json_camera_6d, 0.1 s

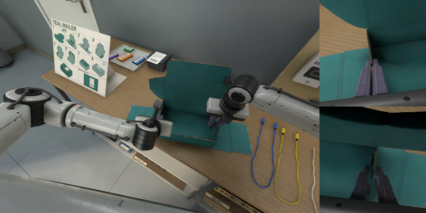R 232 79 594, 3 49 87, 98 18 -14, 18. L 2 51 626, 16 -12 98, 97 17 -14, 2. Base. Head 10 52. Camera 553, 0 -62 -79
{"right": {"position": [0.232, 0.079, 0.594], "rotation": [0.219, -0.857, 0.467, 0.975, 0.176, -0.135], "gripper": 0.018}, "left": {"position": [0.002, 0.051, 0.626], "rotation": [0.154, -0.978, -0.141, 0.975, 0.174, -0.139], "gripper": 0.002}, "base": [0.000, 0.000, 0.000], "head": [0.174, 0.908]}

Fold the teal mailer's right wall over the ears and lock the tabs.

{"right": {"position": [0.235, 0.059, 0.576], "rotation": [0.219, -0.853, 0.474, 0.975, 0.175, -0.136], "gripper": 0.018}, "left": {"position": [0.000, 0.056, 0.627], "rotation": [0.164, -0.977, -0.134, 0.972, 0.183, -0.145], "gripper": 0.000}, "base": [0.000, 0.000, 0.000], "head": [0.172, 0.906]}
